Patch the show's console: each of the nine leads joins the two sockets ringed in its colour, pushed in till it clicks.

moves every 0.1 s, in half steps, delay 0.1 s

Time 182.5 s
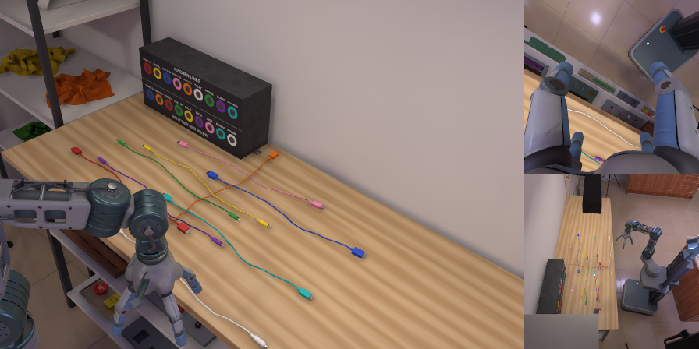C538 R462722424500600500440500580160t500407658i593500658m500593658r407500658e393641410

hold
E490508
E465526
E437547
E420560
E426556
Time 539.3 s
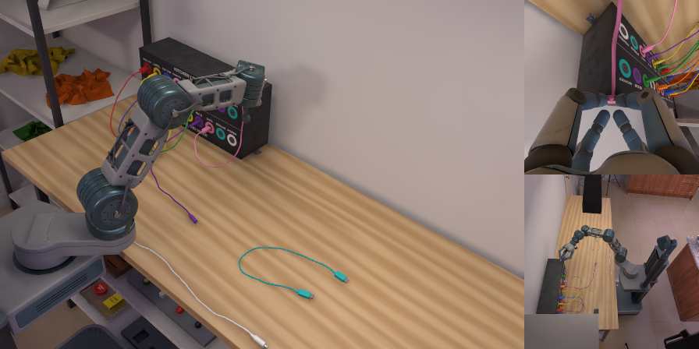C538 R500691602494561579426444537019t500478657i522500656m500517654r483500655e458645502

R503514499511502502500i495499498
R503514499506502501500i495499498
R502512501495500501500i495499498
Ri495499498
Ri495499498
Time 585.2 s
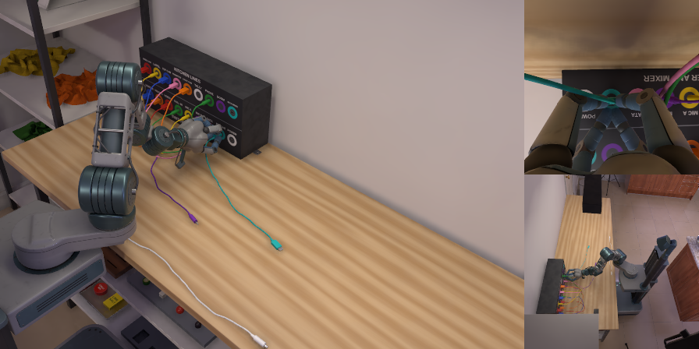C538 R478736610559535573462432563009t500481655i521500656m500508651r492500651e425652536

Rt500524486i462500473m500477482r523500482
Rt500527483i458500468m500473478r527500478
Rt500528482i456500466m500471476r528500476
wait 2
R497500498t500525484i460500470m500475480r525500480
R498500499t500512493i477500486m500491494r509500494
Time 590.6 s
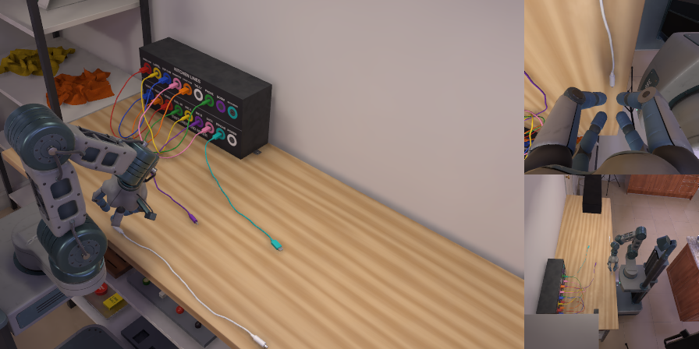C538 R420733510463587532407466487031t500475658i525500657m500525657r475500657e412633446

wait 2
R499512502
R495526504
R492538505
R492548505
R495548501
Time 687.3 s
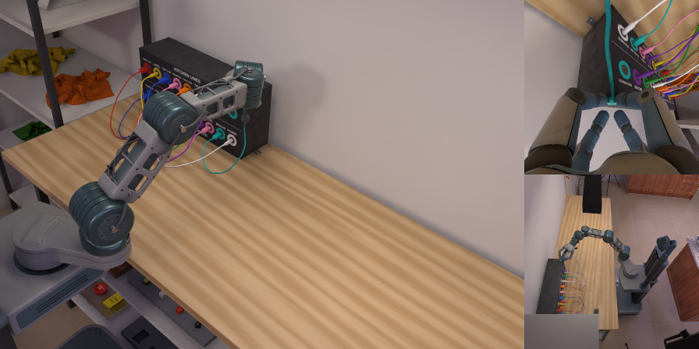C538 R499691602494560580426444537022t500478657i522500657m500519656r481500655e461653498

R500510504496500500500i495499498
R501510498511500502500i495499498
R501510498503500502500i495499498
R501510503490500501500i495499498
R501510503493500500500i495499498
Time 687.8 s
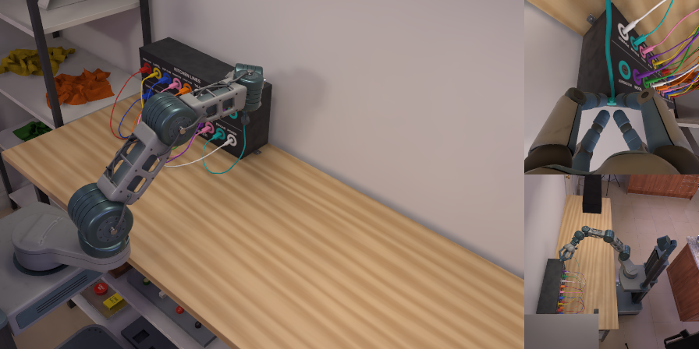C538 R499692602494560579426444537020t500478656i522500656m500517655r482500655e461653498

R500508500502500501500i496499498
Ri496499499
R500510500i496499499
Ri495499499
Ri495499498
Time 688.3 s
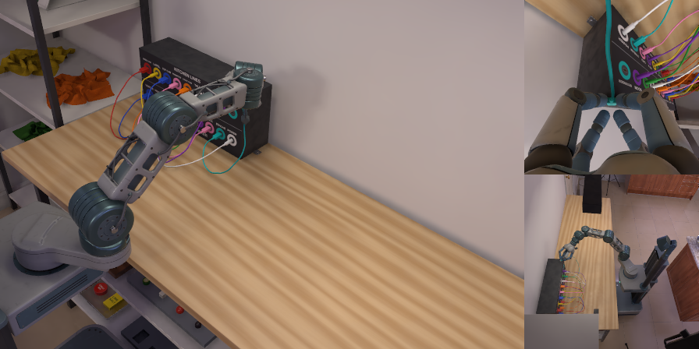C538 R499692602494561579426445538020t500478656i522500657m500517655r482500655e461653498

Ri496499498
R500508500i496499498
R500506500496500502500i496499498
R501504503495500501500i496499499
Ri495499499
R500504500497500501500i495499498
Ri495499498
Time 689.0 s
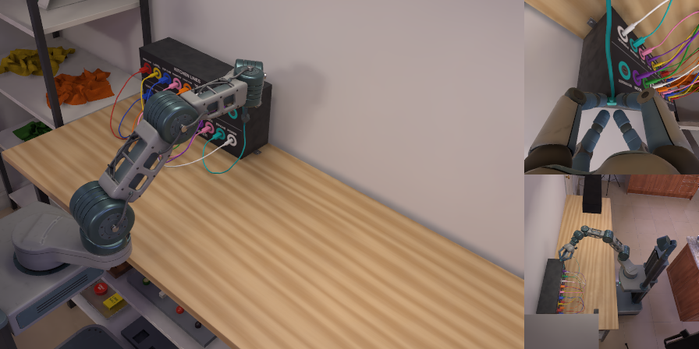C538 R499692602494563577426445539020t500478657i522500656m500517655r482500655e462653499

Ri495499498
Ri495499498
Ri495499498
Ri495499498
R500504500t500505498i492498497m500497499r503500499
R500500500t500511495i483499492m500488494r512500494
R501496498t500518491i473499485m500479487r522500487
R499494497t500516491i475499486m500484490r516500490
R499490495500502500500t500510495i484499492m500497498r504500498
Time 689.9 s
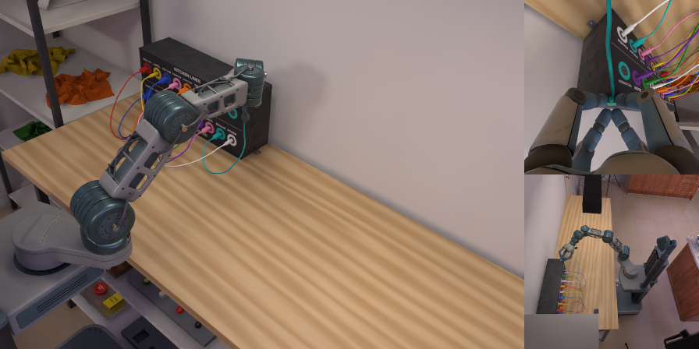C538 R499692602494564577426445540012t500479656i521500656m500510651r490500651e462653500

R491488485500506500500t500506498i489498495m500501501r499500501e485488479
R483486471500512500500i489499495e466480456
R473488456500518500500t500507497i488498495e443464437
R464494448498524499500i488498494e426456429
R457506448498530499500t500509496i487498494m500497498r503500498e414456426
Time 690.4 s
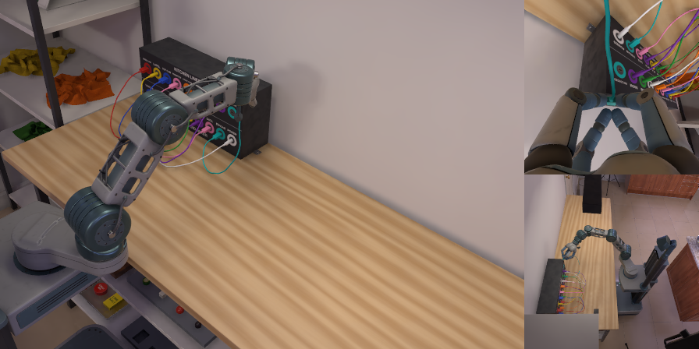C538 R496689596500564577430445545014t500478657i521500656m500511652r488500652e455648491

R453514450500534500500t500511495i483498491m500494496r506500496e414458433
R451526461500536500500t500513494i480498490m500491495r509500495
R452536475497536501500t500514493i478498488m500489494r511500494
R455544489497536501500t500516492i475499486m500487492r513500492
R463546499497536501500t500518490i472499483m500485490r515500490
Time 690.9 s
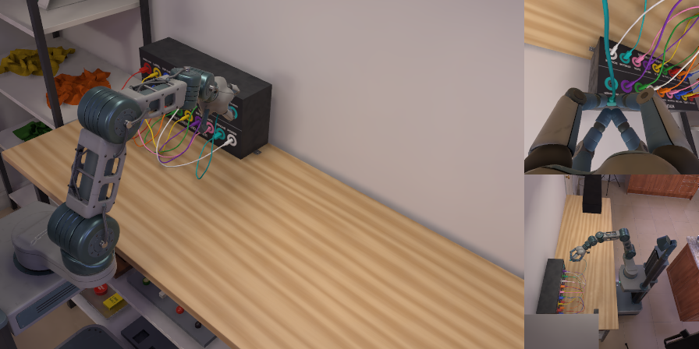C538 R485694585523564574447445564012t500479656i521500656m500510651r490500651e434639476

R472548511498536499500i472499483
R479546522498536499500t500517491i473499484
R491544534498534499500i473499483
R503540544500530500500i473499483
R517528548500520500500i473499483
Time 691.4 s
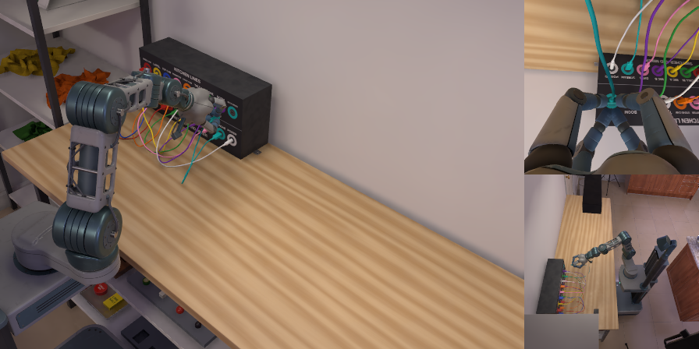C538 R479706588545564562470446578010t500479656i521500656m500509651r491500651e428639484

R527512544500510500500i473499483
R527502533t500515493i476499486m500489493r511500493
R520500521t500513494i479498488m500492495r509500495
R509500512500500500500t500511495i481498490m500494496r506500496
Rt500506498i489498495m500501501r499500501
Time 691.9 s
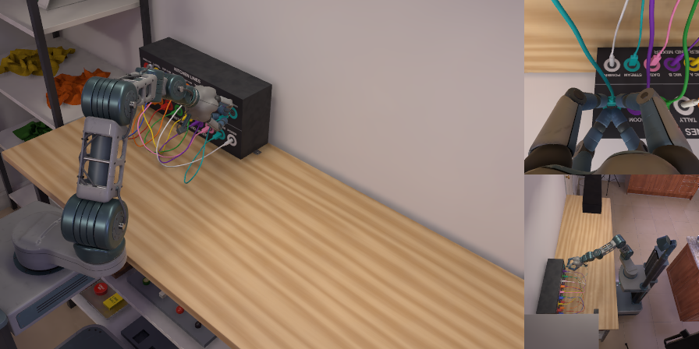C538 R484709597551564557478446581011t500479656i521500656m500509651r490500651e430643497

Ri489498494
Rt500507497i488498495
Ri488498495m500499499r502500499
Ri488498495
Ri488498494
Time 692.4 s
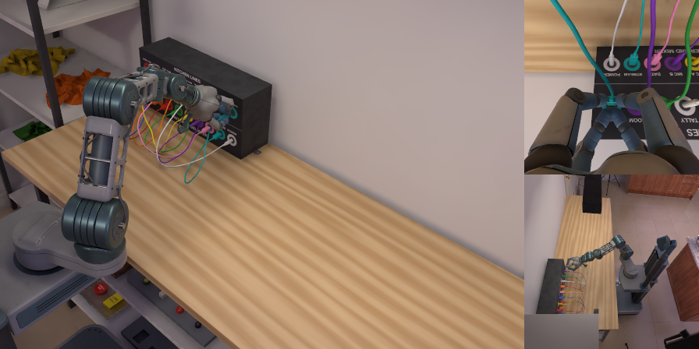C538 R485709598551564557478446581014t500478657i521500656m500511653r488500653e431643498

Ri487498494
Ri487498494
Ri488498494
R502498501t500509496i485498493m500496498r504500498
R505498503t500512494i480498490m500491495r509500495
R507498507499498502500t500513494i479498489r509500494
R506500509i480498489
R507498507497498501500i480498489m500492495
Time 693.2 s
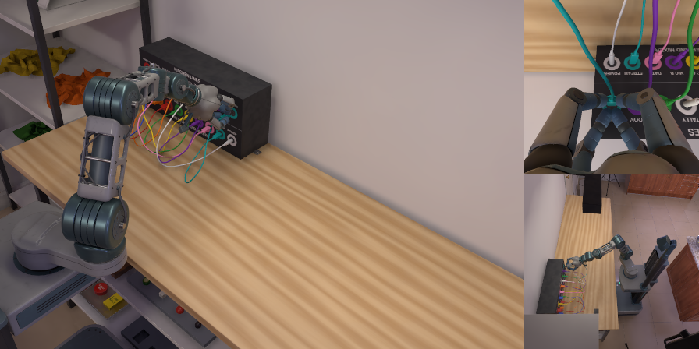C538 R486709599550565557478446581012t500479656i521500656m500510651r490500652e431643498

R507498507i480498489
R506500506i480498489
R504502505i480498489
R504500505i480498489
R504500505502500504500i480498489
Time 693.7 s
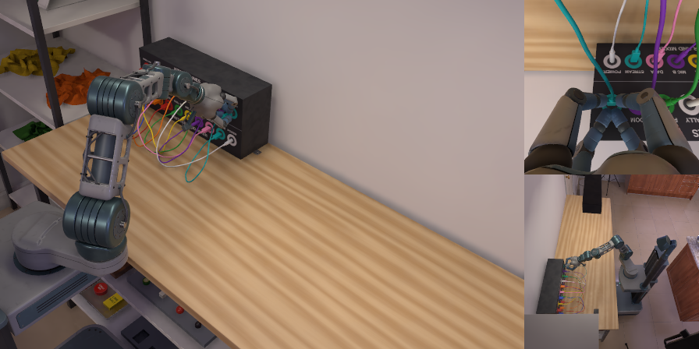C538 R487709601550566557477447582012t500479656i521500656m500510651r490500651e432644500

R506500506t500514493i478498488m500490494r510500494
R506500509501500498500t500517491i473498484m500486491r514500491
R505500510497500493500t500520488i469498480m500482487r518500487
R508500510498500496500t500523487i465498476m500479484r522500484
R511500509502500501500t500525485i462499472m500475481r525500480
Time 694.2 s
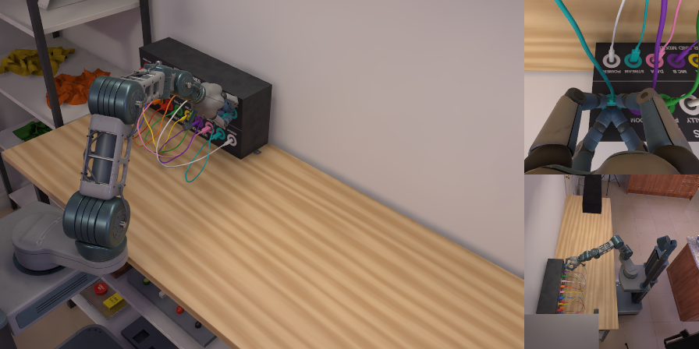C538 R487709601550566556477447582010t500479656i520500656m500509651r491500651e433644501

R509500508t500527483i458499468m500473477r528500477
Ri459499468
Ri459499468
Ri459499468
R507500507504500498500i459499468m500473478
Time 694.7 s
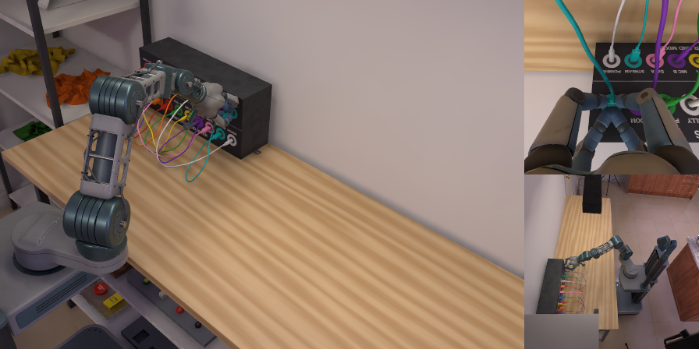C538 R488709602549567556477447582009t500480655i520500656m500508650r491500651e433645501

R506500506512498491500i459499468e496506491
R503500502520498486500i459499468e492506483
R502498501525500482500i459499468
R502498501524500480500i459499468
R502498501524500480500i459499468
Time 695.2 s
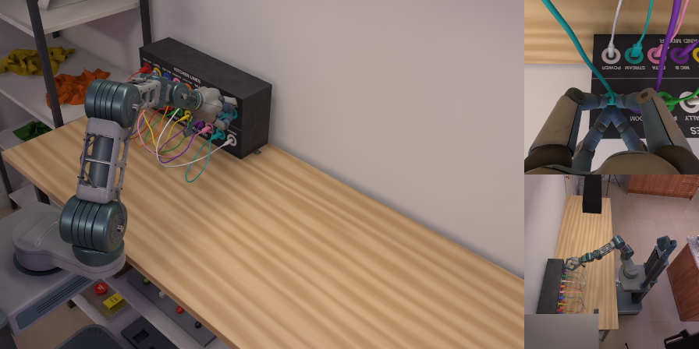C538 R488709601553556563472441576009t500480655i520500656m500508650r491500651e431645498

R502500501523500481500i459499468
R502498501525500482500i459499468
R502498501523500481500
R505496508
R511496513504500498500
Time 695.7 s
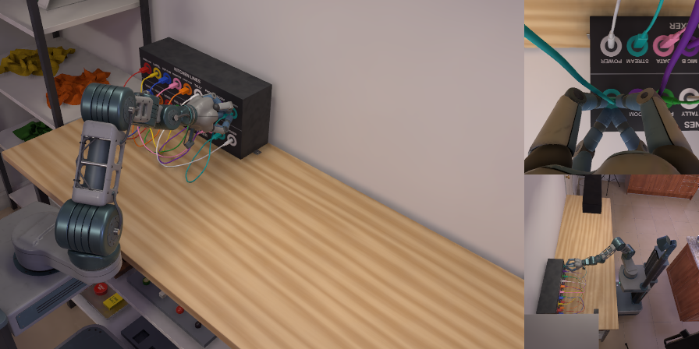C538 R487710601561533572461433563009t500480655i520500656m500508650r491500651e429648499

R514494516
R517494518
R516496519
R515496518
hold
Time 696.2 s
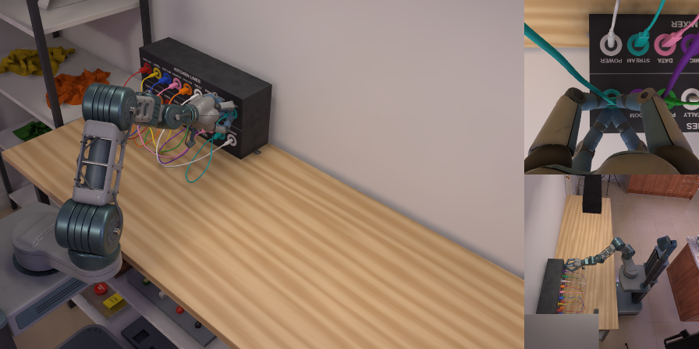C538 R488710602560534572462433564009t500480655i520500656m500508650r491500651e429648500

R516496517
hold
R516498517
Re503512507
hold
R516498517
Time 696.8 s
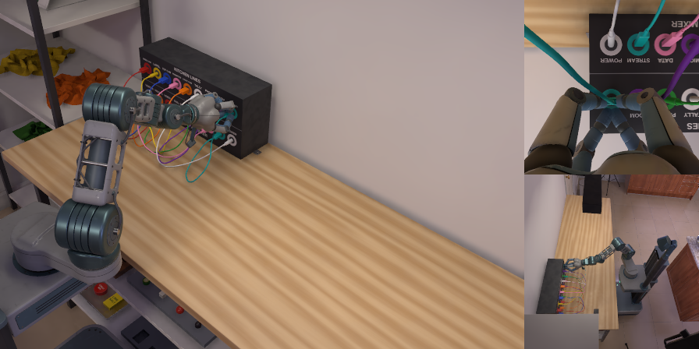C538 R488710602560534572462433564009t500480655i520500655m500508650r491500651e429649500

hold
R512498515
R508498510503500499500
R504500505
R500500500501500498500
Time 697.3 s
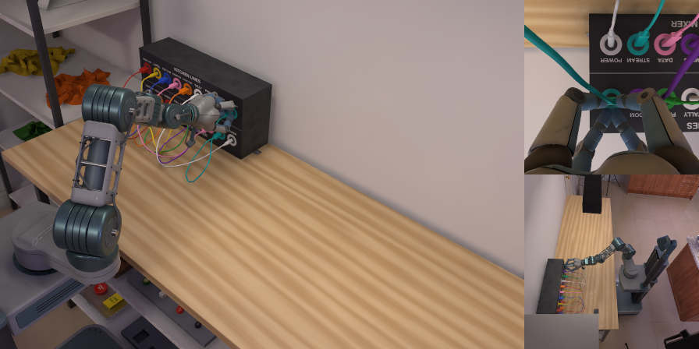C538 R488709602560534572462433564009t500480655i520500655m500508650r491500651e429649499

R498500496500500500500
R498500496
R496500495t500525486i462500473m500476482r524500481
Rt500527483i459500468m500473478r528500477
hold
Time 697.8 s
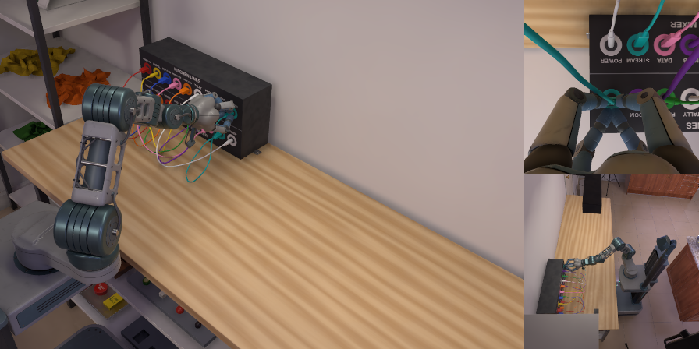C538 R488710602560534572462433564009t500480655i520500656m500508650r491500651e429648499

hold
R497498498t500525485i461500471m500475480r525500480
R498498499t500514493i476500486m500490493r511500493
R500498500t500498500i498500498m500511504r490500504
Rt500491502i508500501m500520507r480500506
R500500500t500491502i509500501r482500506
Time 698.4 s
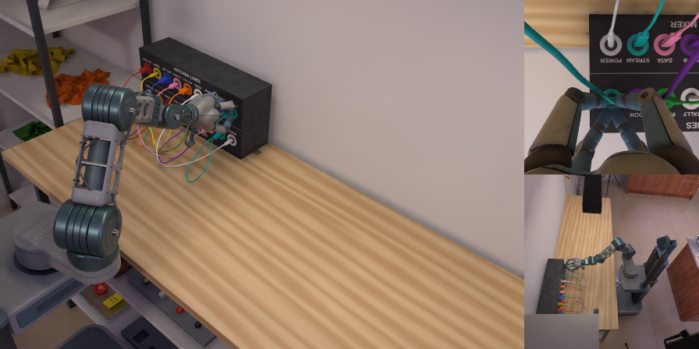C538 R488709602560534572462433564013t500479655i521500656m500511651r489500652e429648499

Rt500492502i508500502m500512504
Rt500498501
Rt500501500i501500500r497500501
R502500501i499500500r497500501
hold
R500500500m500502500r497500501
R498496496r496500501
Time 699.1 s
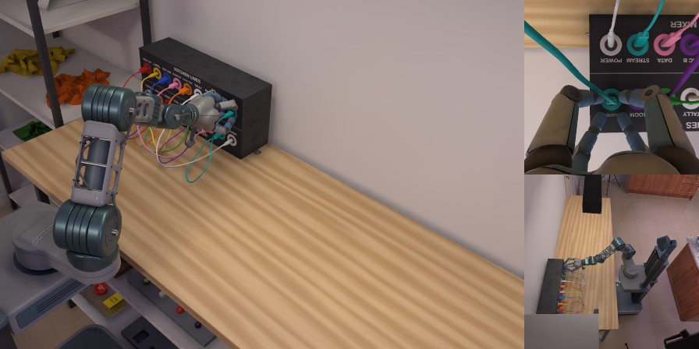C538 R488709602560534572462433564038t500471657i529500658m500528657r473500657e429648499

R492492490
R485488482492500505500r498500500
R480486479487500511500m500499500r501500500
R479486478481500516500
R477488472476500520500
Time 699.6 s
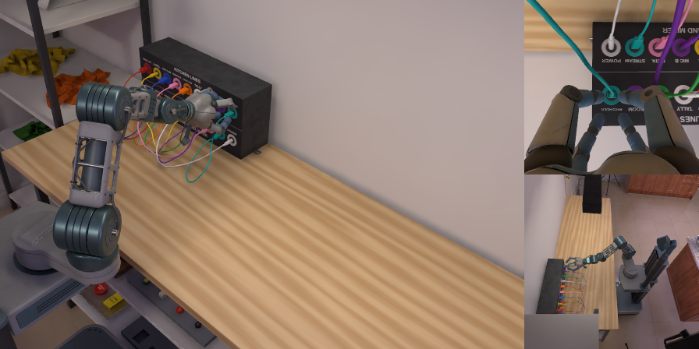C538 R484707598558542570465435568039t500471657i529500658m500529657r470500658e427645495

R477484458472502523500
R477480439473506521500t500499500i501500500m500502500r499500500
R475478422478510517500
R478478409484512514500t500498500i502500500m500502500r498500500
R482476400489514510500
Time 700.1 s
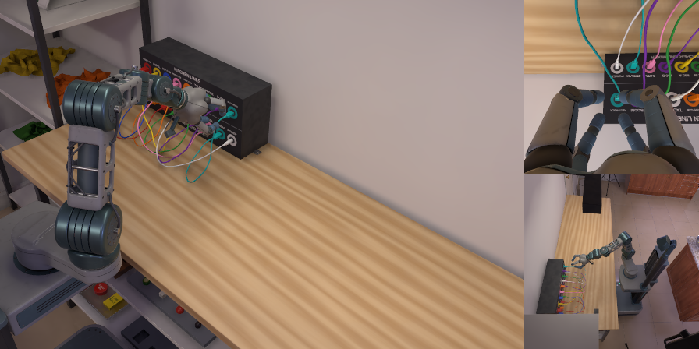C538 R477703582552565556480446582041t500470657i530500658m500530657r470500658e425638483

R483476394490516508500t500498500i502500500m500502500r498500500
R483476394491518506500i502500500e474488421
R485478395493518507500t500498500i502500500m500502500r498500500
R485476395493518507500
R485478397493516507500t500498500i502500500m500502500r498500500
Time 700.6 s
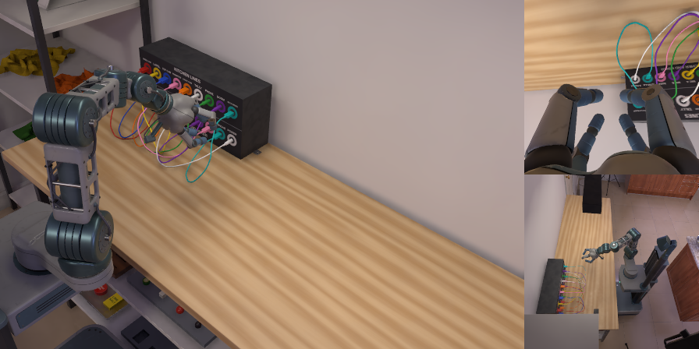C538 R472697554554572544496450587046t500467657i533500658m500532657r468500658e419634462

R488480408494514506500
R490482421495514504500
R493488442495510504500
R495492462496506502500
R498496480497504501500
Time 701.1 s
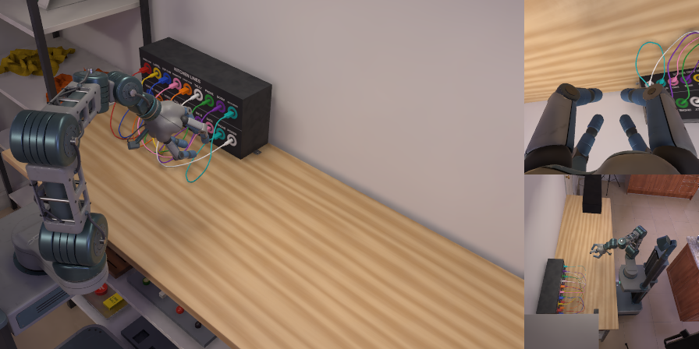C538 R469692533554576535507454588049t500466657i534500658m500534657r466500658e415633445

hold
hold
hold
hold
R500500500
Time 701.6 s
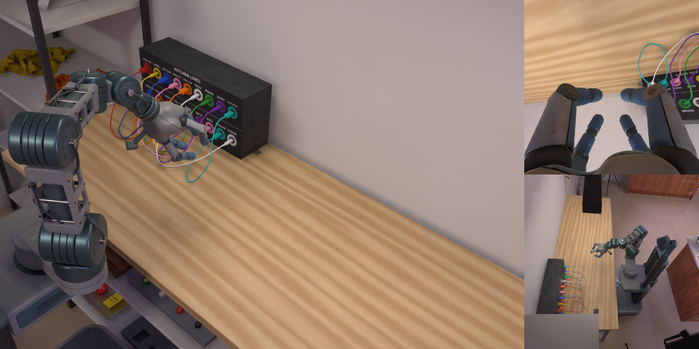C538 R469692532555576534508455589049t500466657i534500658m500534657r466500658e415633444

hold
hold
hold
hold
hold
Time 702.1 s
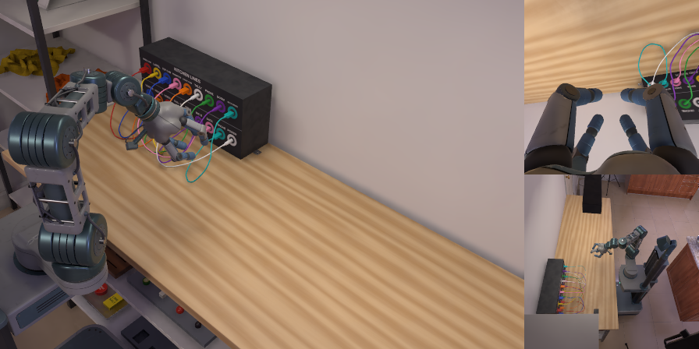C538 R469692532555576534508455589049t500466657i534500658m500534657r466500658e415633444

done
